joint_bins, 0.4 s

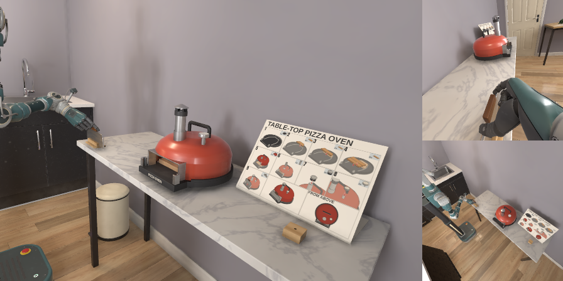R joints -5 -1 -37 100 -60 -89 141, 450 -63 958, 72 -2 -70, -2 -100 0, 50, tips 15 2 124, 15 91 125, 6 43 74, -10 40 66, -22 39 59. Torso joints 906. Base. Camera -55 -1357 1284, 72 65 -26, 69 -72 9

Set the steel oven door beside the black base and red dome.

128 128 128 128 128 128 128 57 128 150 126 129 106 126 128 128 127 128 128 127 129 128 127 128 128 128 128
